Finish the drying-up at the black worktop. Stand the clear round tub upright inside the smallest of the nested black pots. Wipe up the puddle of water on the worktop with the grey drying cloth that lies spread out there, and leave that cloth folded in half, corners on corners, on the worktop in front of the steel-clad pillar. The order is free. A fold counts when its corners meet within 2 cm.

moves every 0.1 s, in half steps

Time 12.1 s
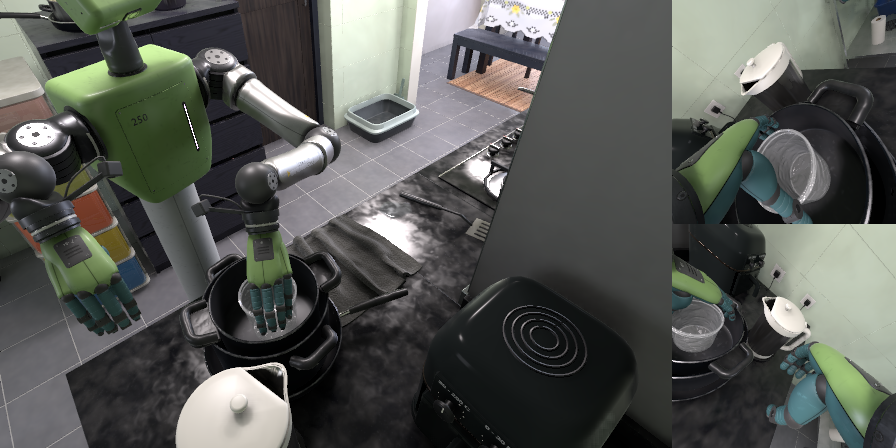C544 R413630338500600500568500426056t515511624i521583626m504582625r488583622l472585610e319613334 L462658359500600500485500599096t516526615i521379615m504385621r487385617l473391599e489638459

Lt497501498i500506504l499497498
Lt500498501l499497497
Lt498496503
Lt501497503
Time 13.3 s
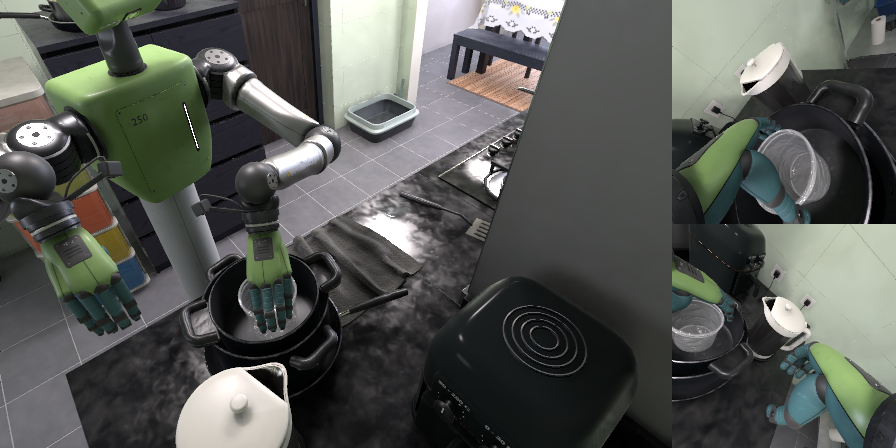C544 R413630338500600500568500426056t515511624i521583626m504582625r488583622l472585610e319613334 L462657359500600500485500599096t515520618i521385619m504385621r487385617l473390598e490637459

L500442500t500493505i500508505m500509505r500507505l500511507
L499424502t500490505i500512506m500512504r500511505l500513507
L504420508t500488505i500514505m500513503r500511504l500509505
L514430519500496500500t500486503i500512503m500511501r500512501l500508504
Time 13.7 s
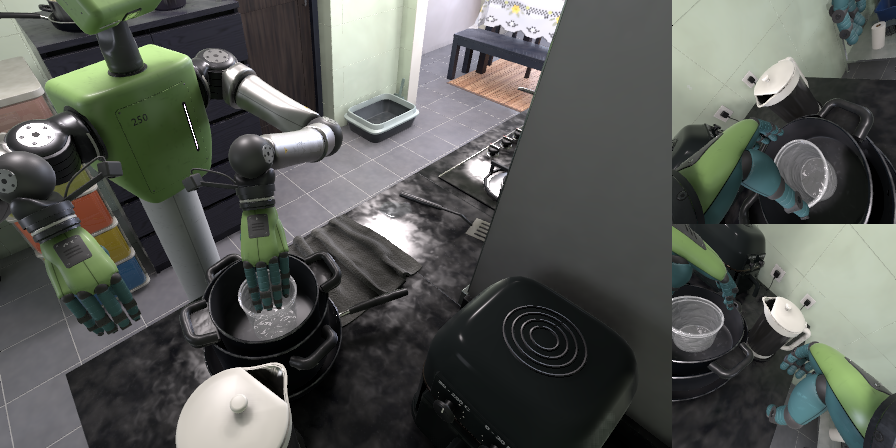C544 R413630338500600500568500426056t515511624i521583626m504582625r488583622l472585610e319613334 L462642360500600500485500599096t515512623i521396625m504397625r487395621l472404606e491628456

L528460541500492500500t500486501i500509500m500512500r500512500l500507503
L541490560500488500500t500489500i500510500m500512500r500511500l500509502
L552504572500486500500i500510500m500512500r500512500l500505501
L558510581501484498500t500493500i500511500m500505500r500511500l500504500
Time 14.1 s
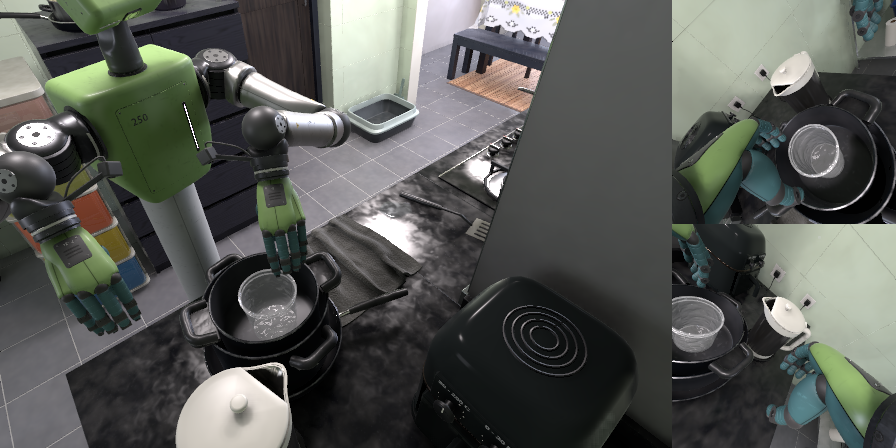C544 R413630338500600500568500426056t515511624i521583626m504582625r488583622l472585610e319613334 L471638372500600499477500597071t515497625i521410625m504412625r487409622l472414609e497628466

L559508587500482500500t500496500i500504500m500505500r500505500e534508584
L559504587502482501500t500496500i500504500m500504500r500504500
L559500587502484501500t500497500i500502500
L559500587500484500500t500496500
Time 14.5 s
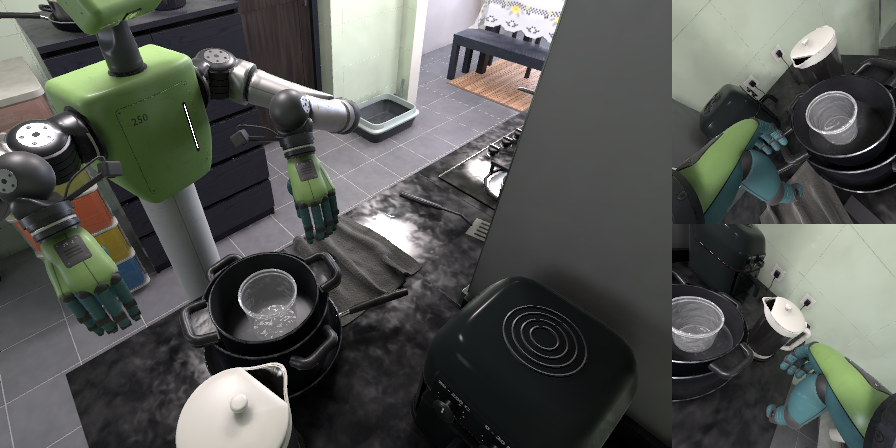C544 R413630338500600500568500426056t515511624i521583626m504582625r488583622l472585610e319613334 L484639391500600499464501593060t515492625i521416626m504417625r488417622l472415609e503630485

L559502587501484498500
L560506585503484499500t500499500
L556520580502484501500t500499500
L551536574500484500500
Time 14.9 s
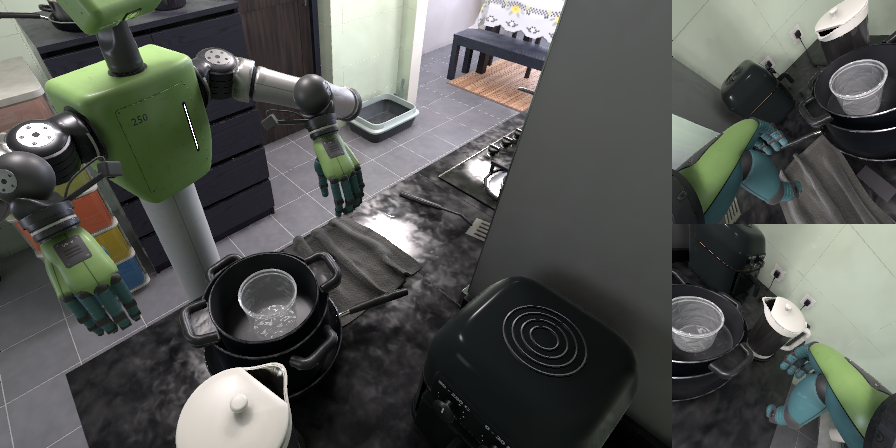C544 R413630338500600500568500426056t515511624i521583626m504582625r488583622l472585610e319613334 L497641410500600500453500588057t515489625i521417625m504418625r488417622l472415609e505632505

L549552570500482500500
L547564566502482501500
L546570563502484501500
L544570562501484498500e476508583
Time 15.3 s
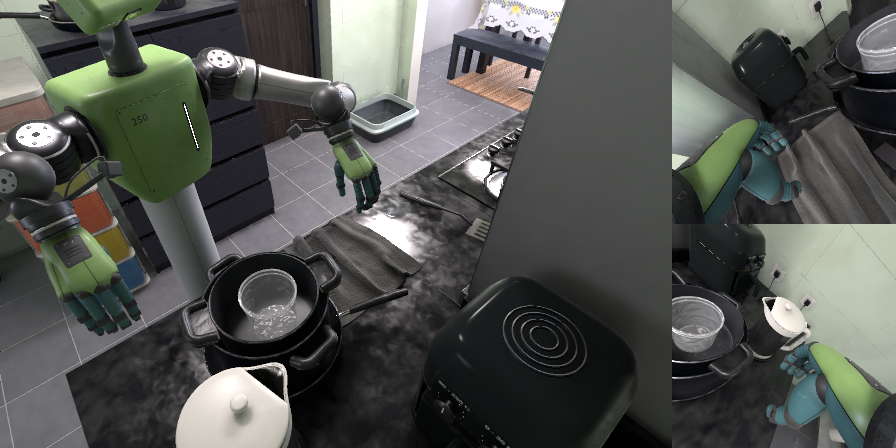C544 R413630338500600500568500426056t515511624i521583626m504582625r488583622l472585610e319613334 L507654425499600500442500581056t515489625i521417625m504418625r488417622l472415609e501637524

L542574563501486498500
L539574559500488500500
L538574553500490500500
L533570547500492500500
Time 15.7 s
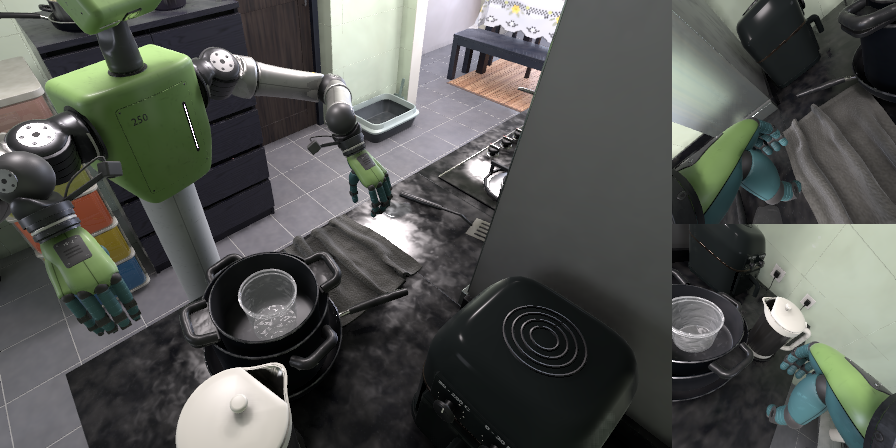C544 R413630338500600500568500426056t515511624i521583626m504582625r488583622l472585610e319613334 L516670438500600500434500575056t515489625i521417625m504418625r488417622l472415609e495638541

L525554534
L515534520501498498500
L506516509
hold
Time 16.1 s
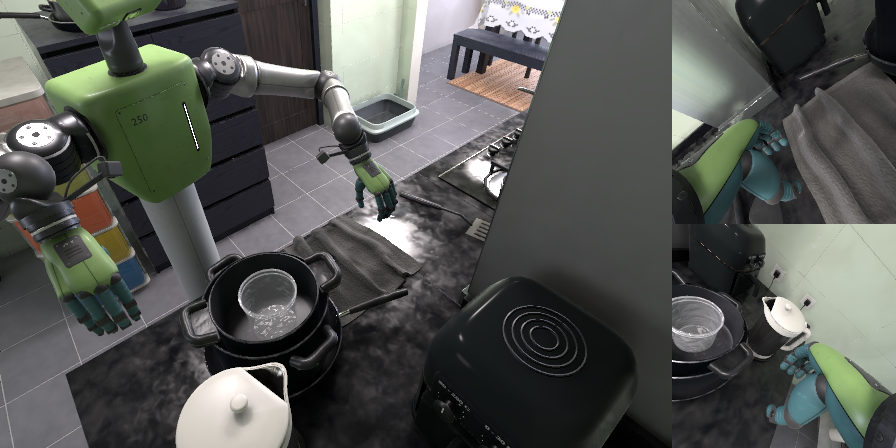C544 R413630338500600500568500426056t515511624i521583626m504582625r488583622l472585610e319613334 L519679443500600500433500574056t515489625i521417625m504418625r488417622l472415609e492638546

hold
L500500500
hold
R503500502
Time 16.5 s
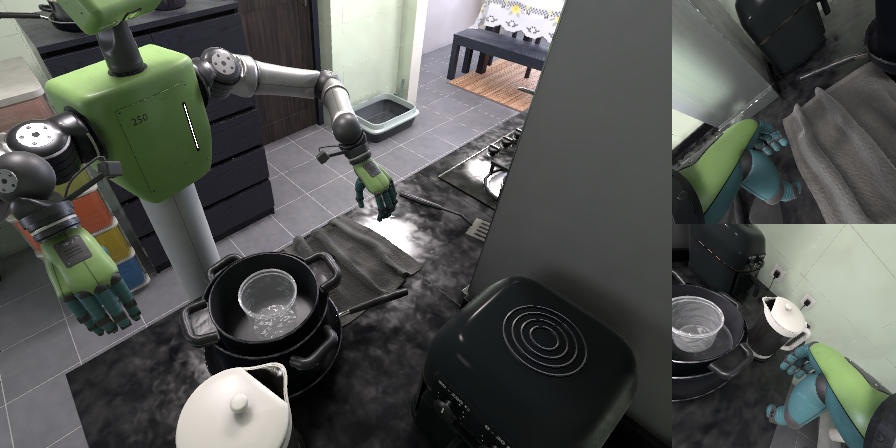C544 R413630338500600500568500426056t515511624i521583626m504582625r488583622l472585610e319613334 L519679443500600500433500574056t515489625i521417625m504418625r488417622l472415609e492638546

R512500508502500497500
R524502514506500495500e520502492
R535504524511498495500e534502487
R545502533513498495500e549506483
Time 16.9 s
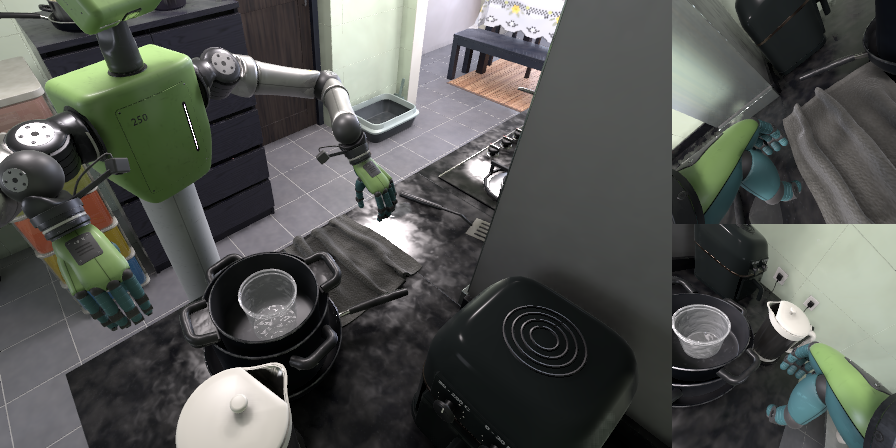C544 R417631342503600505568502427056t515511624i521583626m504582625r488583622l472585610e323613332 L519679443500600500433500574056t515489625i521417625m504418625r488417622l472415609e492638546

R555500543515498493500e561506482
R563500553515496493500e572502480
R570498563516494494500e584496480
R575494574517494497500e596488484
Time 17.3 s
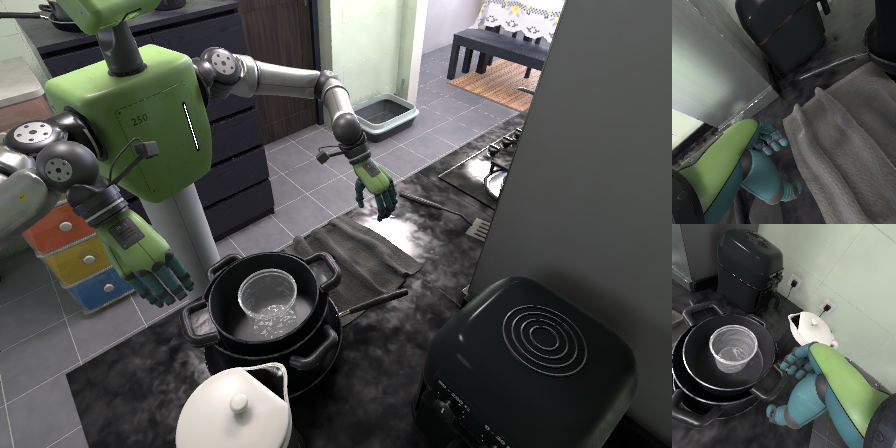C544 R431630354507598516570507429056t515511624i521583626m504582625r488583622l472585610e339614328 L519679443500600500433500574056t515489625i521417625m504418625r488417622l472415609e492638546

R574492583516496499500e604480490
R573492592513496499500e609470497
R568494598509496501500e610460506
R560494603507496505500e613450515
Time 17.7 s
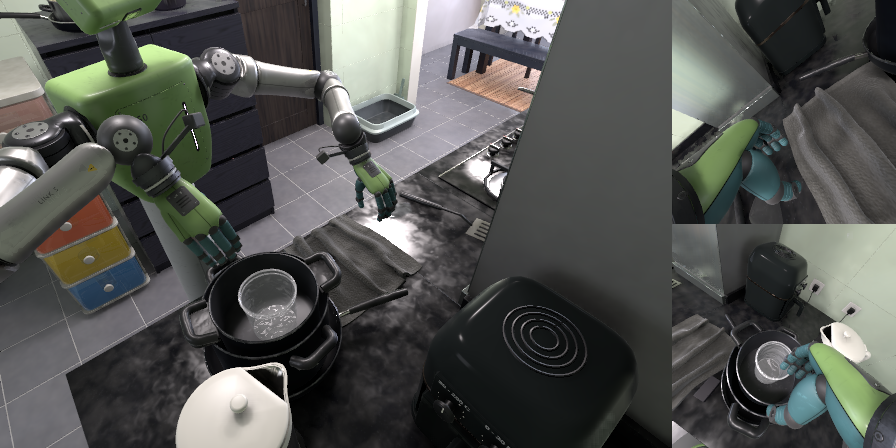C544 R447629374506596526573514433056t515511624i521583626m504582625r488583622l472585610e364607327 L519679443500600501433500574056t515489625i521417625m504418625r488417622l472415609e492638546

R553496602503498507500e609444525
R547500601498500506500e607436535
R539504595494502505500e599432544
R532506588491504506500e590428553
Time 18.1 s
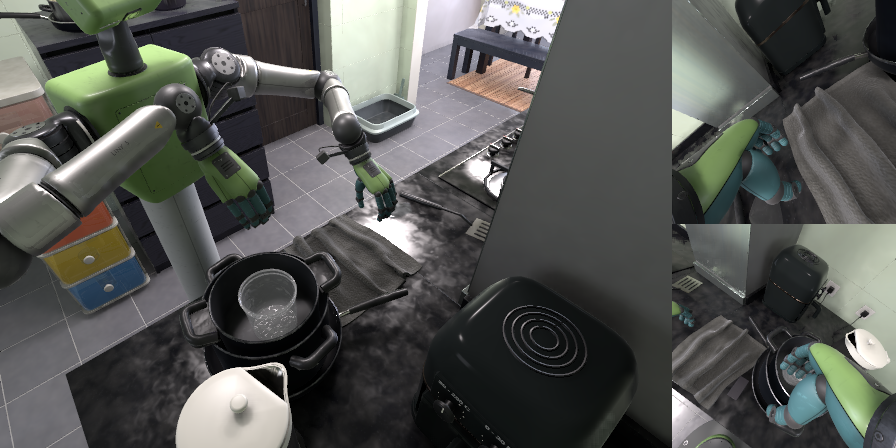C544 R458629397501597525572517433056t515511624i521583626m504582625r488583622l472585610e387593335 L519679443500600501433500574056t515489625i521417625m504418625r488417622l472415609e492638546

R524510578487506505500e578430559
R518514566485506504500e569434562
R515516556483508503500e559438565
R511516547483508500500e549444563
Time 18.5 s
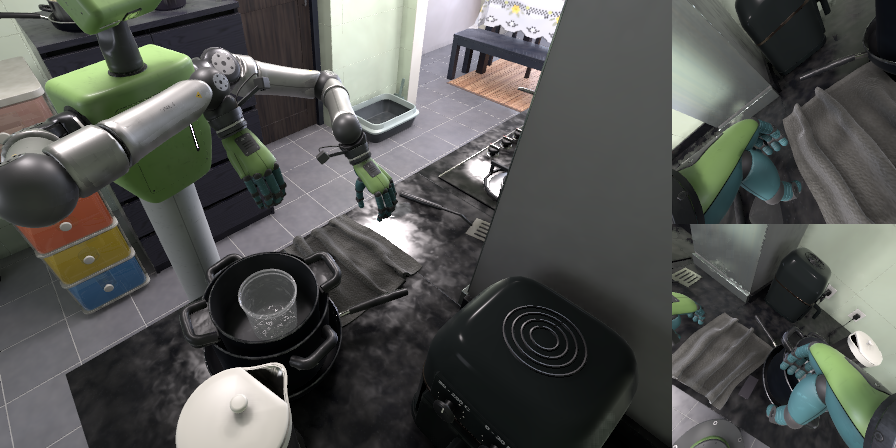C544 R462632412498599514568512427056t515511624i521583626m504582625r488583622l472585610e403578349 L519679443500600501433500574056t515489625i521417625m504418625r488417622l472415609e492638546

R509514536484508499500e538450558
R506512526487508498500e528460551
R505510518488506499500e522468542
R504508512491504499500e516476533
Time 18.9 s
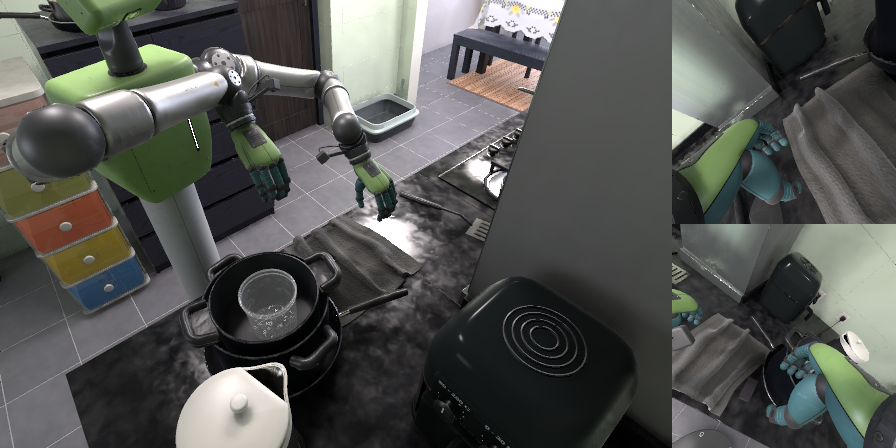C544 R464635418499600503564503423056t515511624i521583626m504582625r488583622l472585610e410569360 L519679443500600500433500574056t515489625i521417625m504418625r488417622l472415609e492638546

R502506508494502498500e510484521
hold
hold
hold
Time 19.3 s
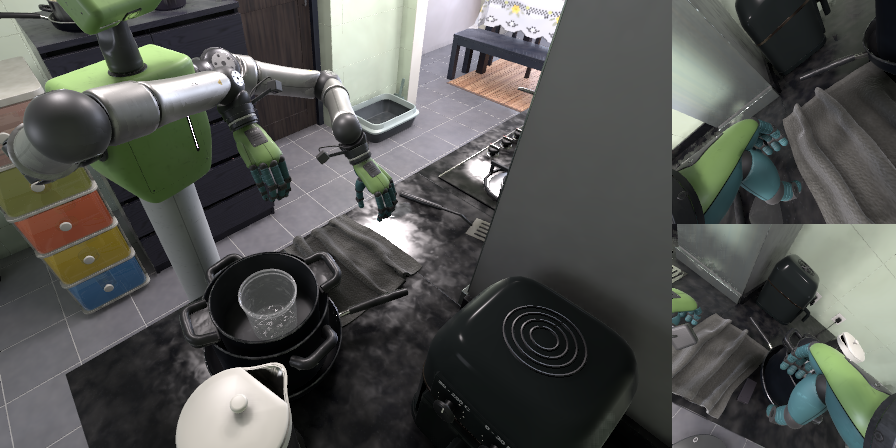C544 R464636419500600500563500422056t515511624i521583626m504582625r488583622l472585610e412567363 L519679443500600500433500574056t515489625i521417625m504418625r488417622l472415609e492638546

L504512498
L508528491
L515548486
L517564483
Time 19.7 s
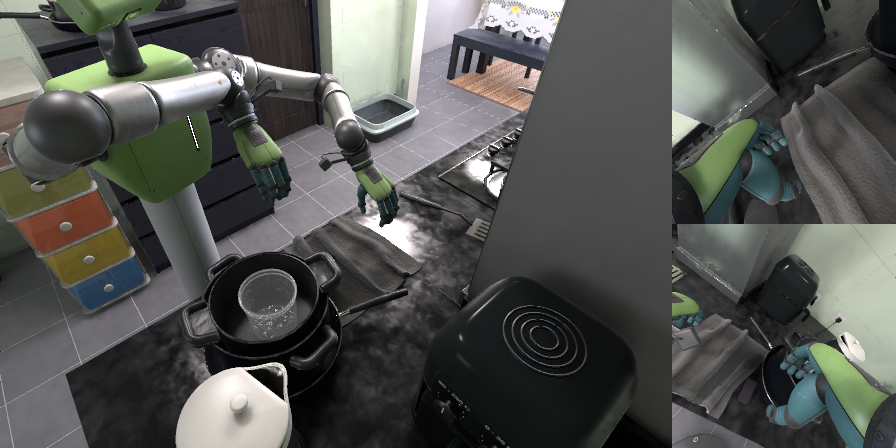C544 R464636419500600500563500422056t515511624i521583626m504582625r488583622l472585610e411567363 L521684441500600500433500574056t515489625i521417625m504418625r488417622l472415609e492641544

L514570487
L508562491
L503550495
L501538498e497508498
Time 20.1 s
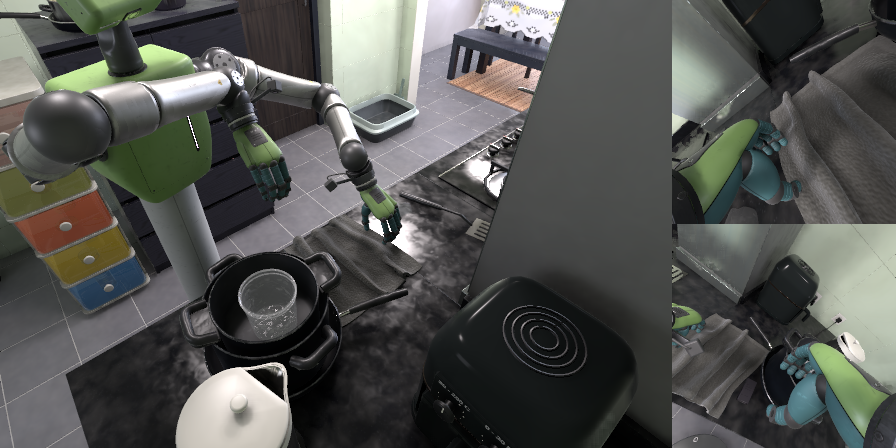C544 R464636419500600500563500422056t515511624i521583626m504582625r488583622l472585610e411567363 L523697439500600500433500574056t515489625i521417625m504418625r488417622l472415609e490647541

L499526502
L501514503
hold
hold
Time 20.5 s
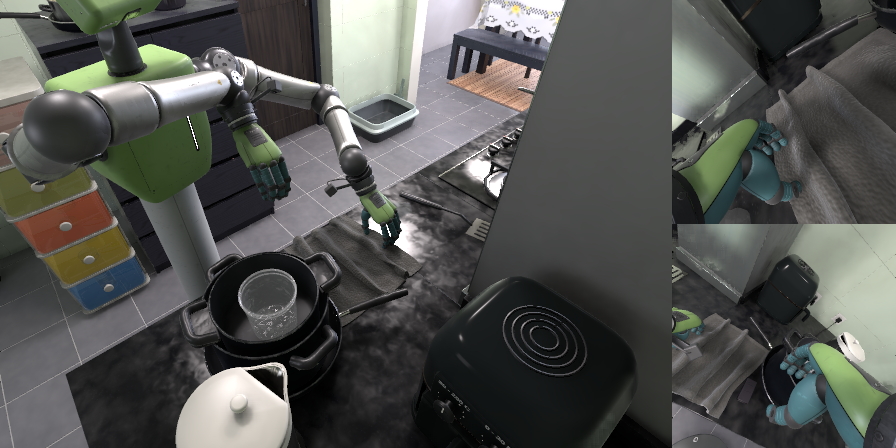C544 R464635419500600500563500422056t515511624i521583626m504582625r488583622l472585610e411567363 L523701439500600500433500574056t515489625i521418625m504418625r488417622l472415609e490647542

Lm500499500
Lt500495500i500505500m500505500r500505500l500505500
hold
Lr500505500
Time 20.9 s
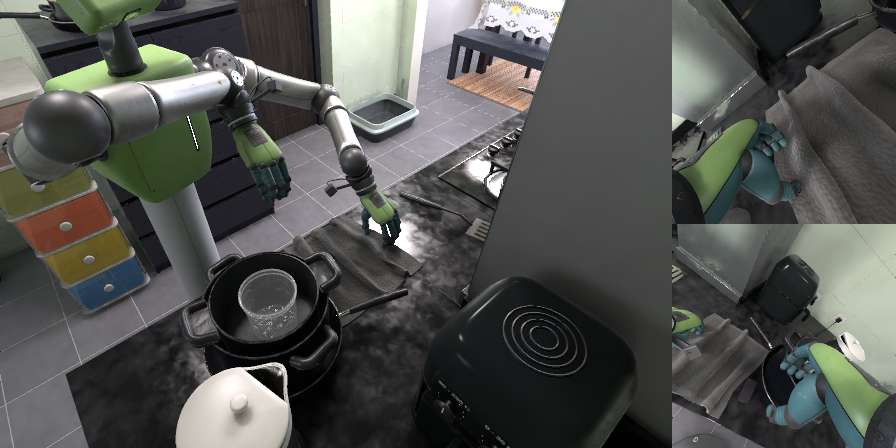C544 R464635419500600500563500422056t515511624i521583626m504582625r488583622l472585610e411567363 L524701439500600500433500574052t515487625i521420625m504421625r488421622l472419609e490647542

Lt500495500i500505500m500505500r500505500l500504500
Li500505500m500505500r500505500l500504500
Lt500495500i500505500r500505500l500504500
Lt500495500i500505500m500505500r500505500l500504500
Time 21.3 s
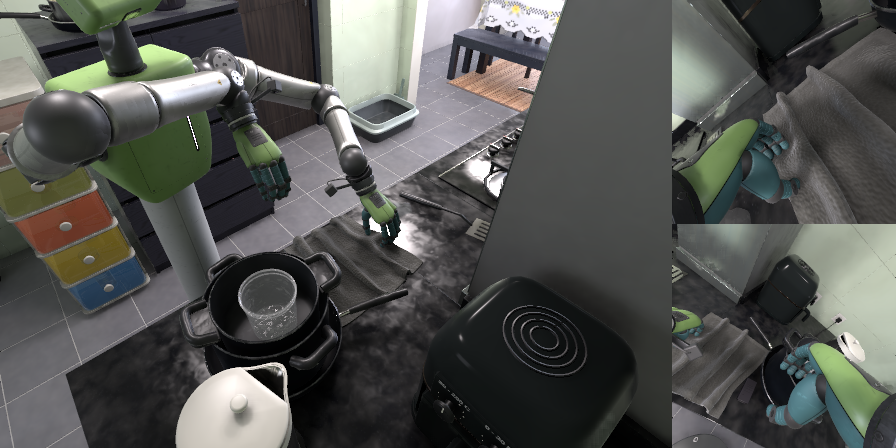C544 R464635419500600500563500422056t515511624i521583626m504582625r488583622l472585610e411567363 L524701439500600500433500574044t515485625i521425625m504426625r488427622l472424609e490647542

Lt500495500i500505500m500504500r500505500l500505500
Lt500495500i500505500m500504500r500505500l500505500
Lt500494500i500506500m500504501r500505500l500505500
Lt500494500i500506500m500504501r500505500l500505500
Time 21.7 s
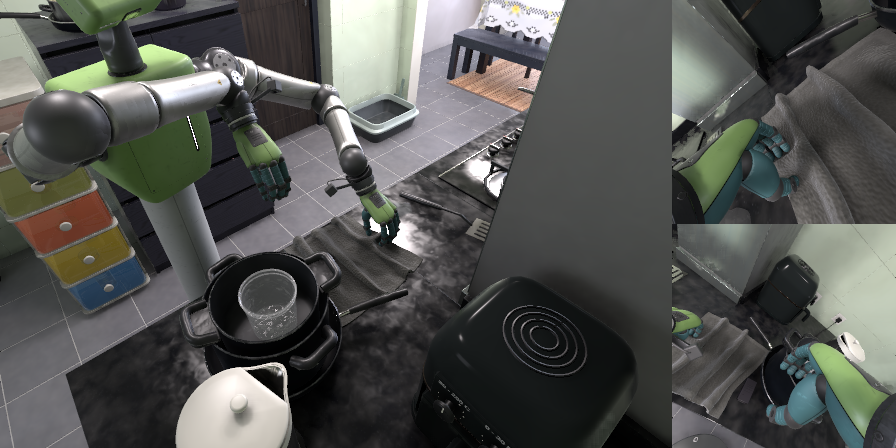C544 R464635419500600500563500422056t515511624i521583626m504582625r488583622l472585610e411567363 L524701439500600500433500574036t515481625i521430626m504431625r488433622l472429609e490647542

Lt500494500i500506500m500505500r500505500l500505500
Lt500493500i500506500m500505500r500505500l500505500
Lt500493500i500506500m500505500r500505500l500506500
Lt500493500i500506500m500505500r500505500l500506500
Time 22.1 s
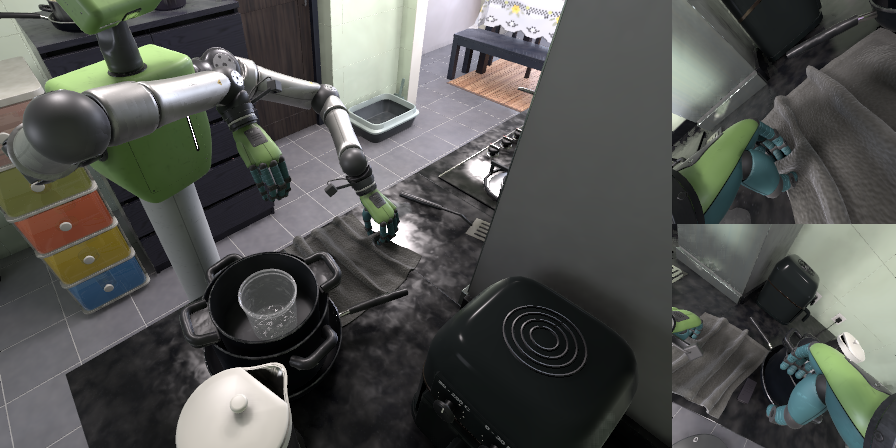C544 R464635419500600500563500422056t515511624i521583626m504582625r488583622l472585610e411567363 L524701439500600500433500574023t515475625i521437626m504437625r488439622l472436609e490647542

Lt500493500i500506500m500505500r500505500l500506500
Lt500493499i500507499m500505500r500505500l501506500
Lt500492499i500507499m500505500r500505500l501506500
Lt500493499i500506499m500505500r500505500l500506500
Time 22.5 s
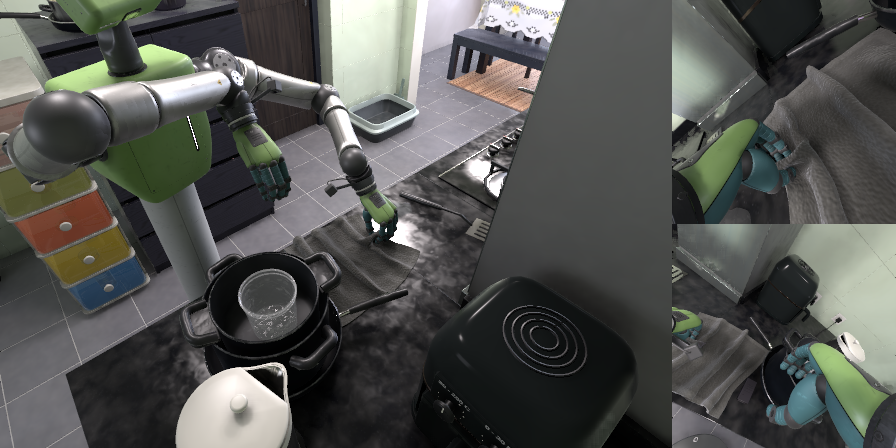C544 R464635419500600500563500422056t515511624i521583626m504582625r488583622l472585610e411567363 L524701439500600500433500574011t515469625i521443626m504443625r488444622l472443609e490647542

Lt500494500i500505500m500505500r500506500l500506500
Lt500494500i500505500m500505500r500506500l500506500
Lt500499499i500505499m500505500r500505500
Lt500499499i500506498m500506500
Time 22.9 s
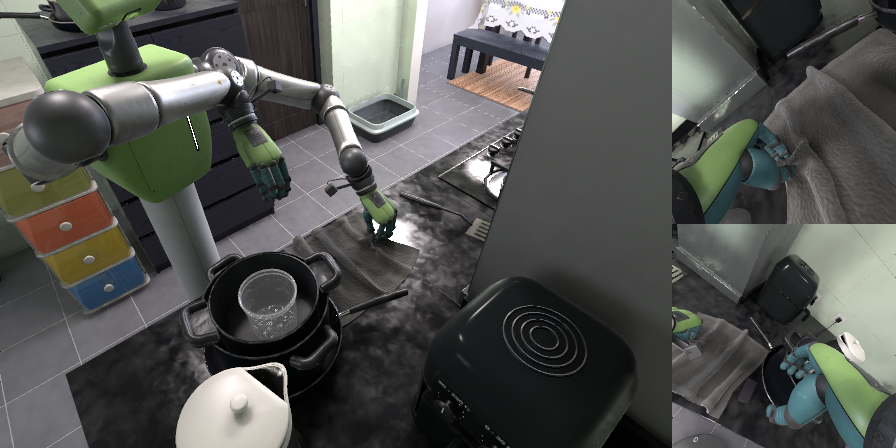C544 R464635419500600500563500422056t515511624i521583626m504582625r488583622l472585610e411567363 L524701439501600500433500574004t515467625i521448626m504447626r487452622l472451610e490647542

Li500503499m500506499
Lt501483496i499507498m500502498
Lt503471490i498513495m501504496
L497508501t504463484i498517492m501507495
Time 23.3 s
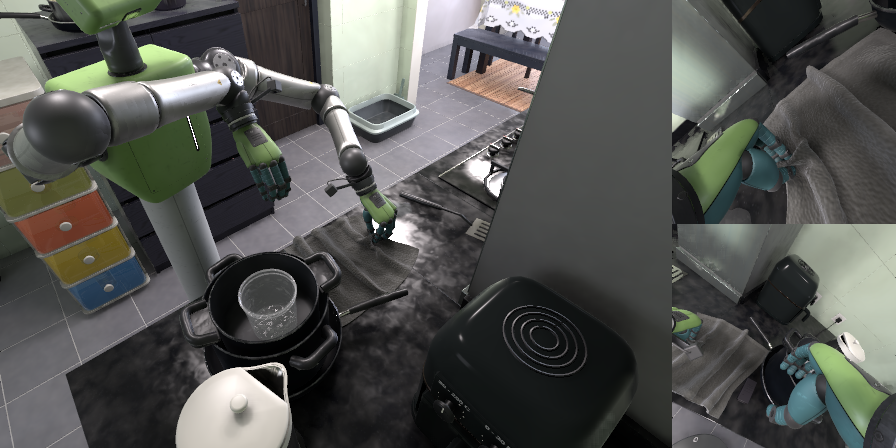C544 R464635419500600500563500422056t515511624i521583626m504582625r488583622l472585610e411567363 L524701439501600500433500574003t515466625i521449626m504449625r487453622l472451610e490647542

Li498518491
L499508502
hold
R506506502 L501506503i497518492
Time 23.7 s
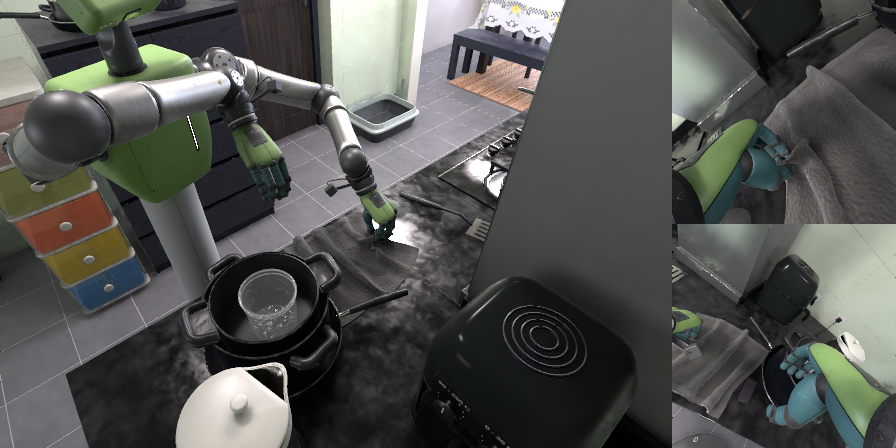C544 R464635419500600500563500422056t515511624i521583626m504582625r488583622l472585610e411567363 L524701439501600500433500574001t516464625i523448626m504449625r487453622l472451610e490647541

R517514504 L505502506
R532526510 L517496514
R547538516 L532492524
R554554518 L543492532500502500500
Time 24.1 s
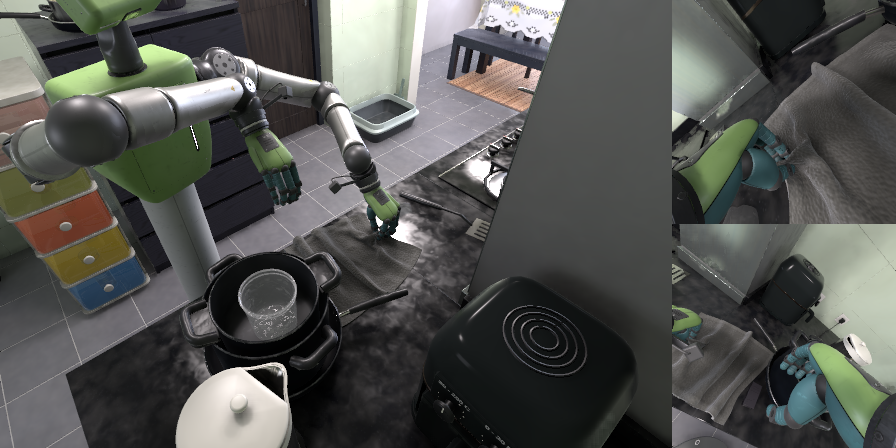C544 R471641421500600500563500422056t515511624i521583626m504582625r488583622l472585610e417571366 L527700442500600500433500574001t515464625i522448626m504449625r487453622l472451610e490645543

R547568513 L550494537500504500500
R535584505e534544521 L556496541500504500500
R526594494e529564503 L558496543498504499500
R520596485e522584489 L559496541498504499500
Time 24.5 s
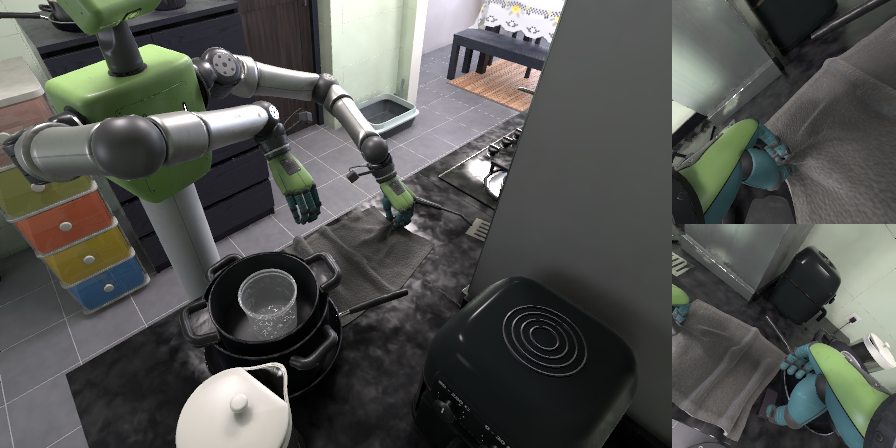C544 R479659422500600500563500422056t515511624i521583626m504582625r488583622l472585610e425582370 L539699451500600500435500576001t515464625i522448626m504449625r487453622l472451610e490640548

R518592478500502500500 L558498540500504500500i497519491
R516576480 L553498539500504500500
R512552486 L549494539
R506528492 L543490532
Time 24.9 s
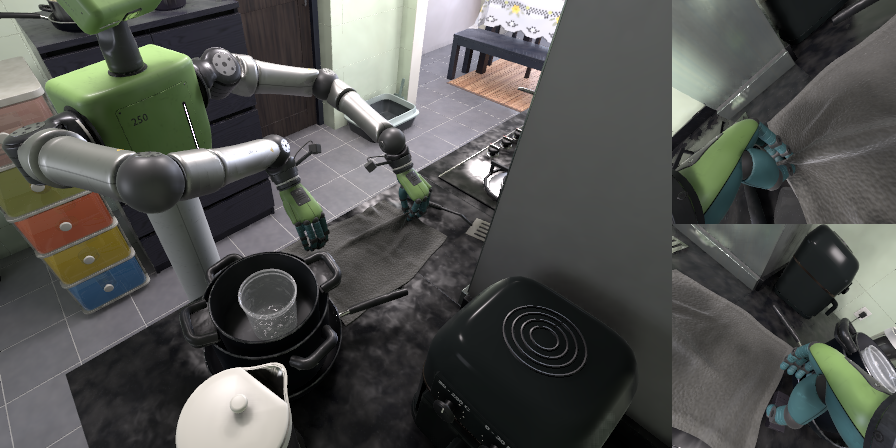C544 R482675418499600500563501422056t515511624i521583626m504582625r488583622l472585610e427595368 L551699459500600500437500578001t516464625i523448626m504449625r487453622l472451610e490638549

L538488529
L530490523
L521492515
L512496508
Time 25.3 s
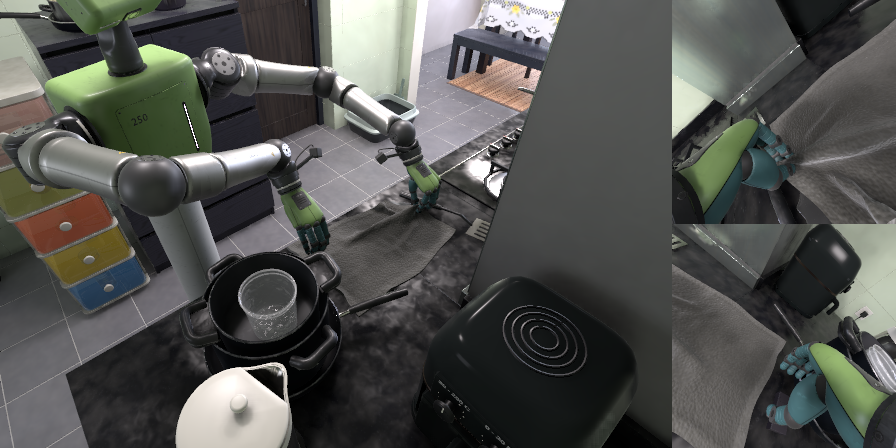C544 R483677417500600500562500422056t515511624i521583626m504582625r488583622l472585610e427596368 L558696465500600500437500578001t516464625i523448626m504449625r487453622l472451610e491636549

hold
hold
hold
hold
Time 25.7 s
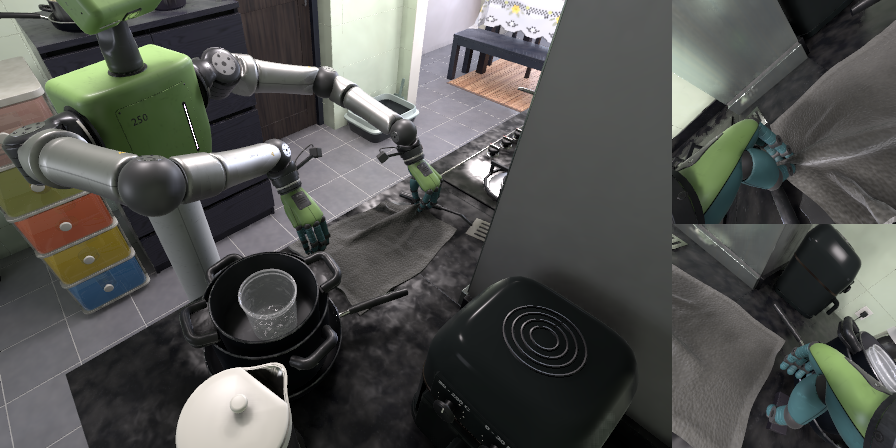C544 R483677417500600500562500422056t515511624i521583626m504582625r488583622l472585610e427596368 L558696465500600500437500578001t516464625i523448626m504449625r487453622l472451610e491636549

R509514497e501522496
R520530492500498500500e502544494
R532548486e502556497
R541562482501498498500e501572498 L500500500500502500500
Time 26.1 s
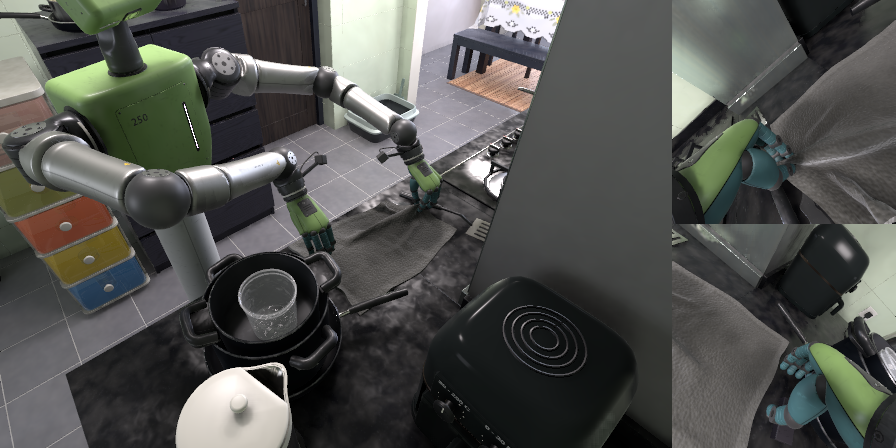C544 R487683416499600500563500422056t515511624i521583626m504582625r488583622l472585610e428604368 L558696465500600500437500578001t516464625i523448626m504449625r487453622l472451610e491636549

R539570483e500580500
R528568488498498499500e498580503
R513558495e497564505
R504546498e493550503
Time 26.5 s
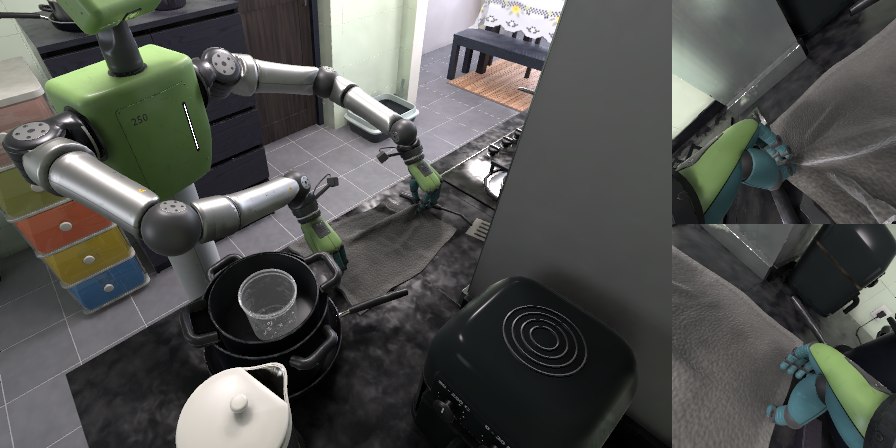C544 R493697413500600500564500423056t515511624i521583626m504582625r488583622l472585610e427620368 L558696465500600500438500578001t516464625i523448626m504449625r487453622l472451610e491636549

R500530500e493538500
R500518500e493528500
hold
hold
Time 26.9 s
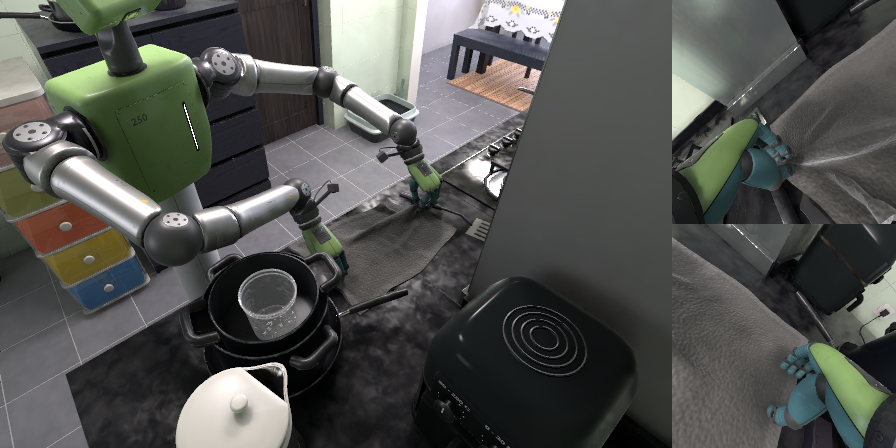C544 R493701413500600500564500423056t514511624i521582625m504582625r488583622l472585610e426626368 L558696465500600500438500578001t516464625i523448626m504449625r487453622l472451610e491636549

Rt501503500i500497500m500497500r500497500l500499500
Rt501505500i500495500m500495500r500495500l500496500
Rr500495500
Rt501505500i500495500m500495500r500495500l500497500
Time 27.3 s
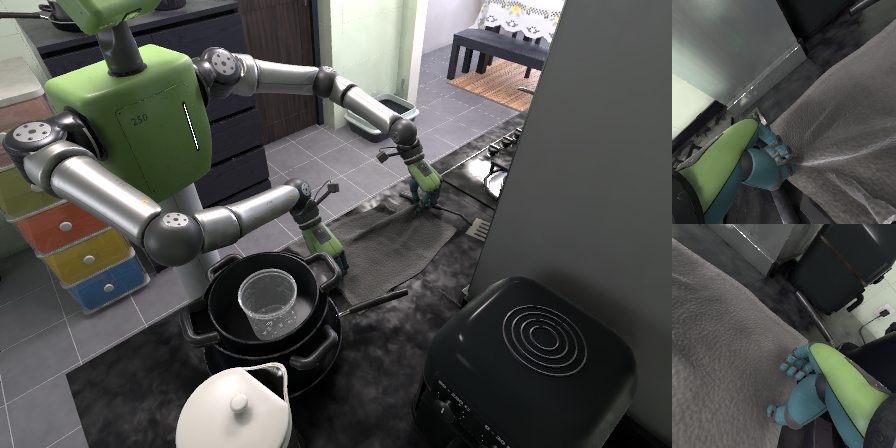C544 R493701413500600500564499423052t514512624i521579625m504578625r488579622l473581610e426626368 L558696465500600500438500578001t516464625i523448626m504449625r487453622l472451610e491636549

Rt501505500i500495500m500495500r500495500l500497500
Ri500495500r500495500l500497500
Rt500505500i500495500m500496500r500495500l500497500
Rt500505500i500495500m500496500r500495500l500497500
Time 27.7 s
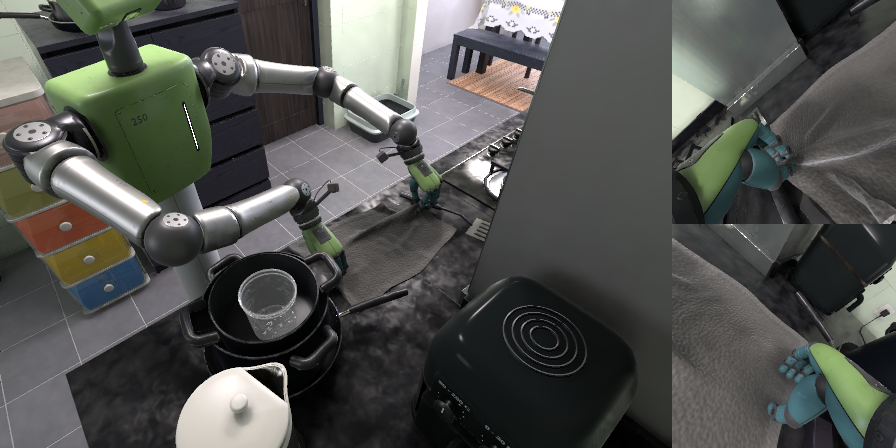C544 R493701413500600500564499423045t515515624i521575625m504574625r488573622l472578610e426626368 L558696465500600500438500578001t516464625i523448626m504449625r487453622l472451610e491636549

Rt500505500i500495500m500496500r500495500l500497500
Rt500505500i500495500m500496500r500495500l500497500
Rt501505500i500494500m500496500r500495500l500497500
Rt501505500i500494500m500496501r500495500l500496500
